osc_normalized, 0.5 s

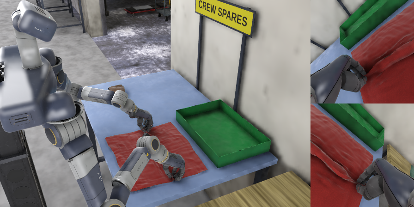R 470 -189 814, 0 0 -100, 100 -2 0, 1, tips 15 30 123, 20 45 124, 4 48 124, -12 47 122, -28 49 109. L 482 159 814, 1 -1 -100, -100 3 -1, 0, tips 17 -43 122, 20 -57 124, 4 -56 124, -13 -54 122, -28 -55 109. Base. Camera 42 -1022 1724, 33 79 -51, 91 -40 -2

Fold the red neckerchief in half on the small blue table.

[0.003, 0.024, 0.334, 0.000, 0.000, 0.000, 1.00, 0.002, 0.032, -0.008, -0.003, -0.019, -0.011, 0.004, -0.025, -0.002, 0.000, 0.000, 0.000, 0.000, 0.000, 0.000, 0.002, -0.026, 0.335, 0.000, 0.000, 0.000, 1.00, 0.000, 0.000, 0.000, 0.000, 0.000, 0.000, 0.000, 0.000, 0.000, 0.000, 0.000, 0.000, 0.000, 0.000, 0.000, 0.000, 0.000, 0.000]
